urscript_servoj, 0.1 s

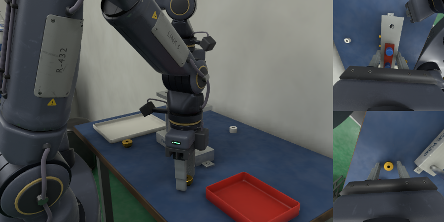R joints -20 18 -3 121 -24 49 -104, 356 -144 16, 0 0 -100, 66 75 0, 48. L joints -60 32 -34 88 0 74 -48, 413 6 142, -1 0 -100, -97 -22 1, 43. Torso joints 380. Base. Camera 130 -674 367, 31 89 -33, 94 -34 -3
servoj([-0.3422, 0.3197, -0.0495, 2.1173, -0.4236, 0.8566, -1.8234]) # right
rq_move(144) # right
servoj([-1.0533, 0.5657, -0.5985, 1.5438, 0.0037, 1.2943, -0.8423]) # left
rq_move(155) # left
set_torso([0.380])
set_base([0.000, 0.000, 0.0000])

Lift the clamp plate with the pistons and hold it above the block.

servoj([-0.3551, 0.2914, -0.0406, 2.0998, -0.4132, 0.9052, -1.8155]) # right
servoj([-1.0605, 0.5265, -0.6018, 1.5076, -0.0155, 1.3651, -0.8407]) # left
rq_move(197) # left
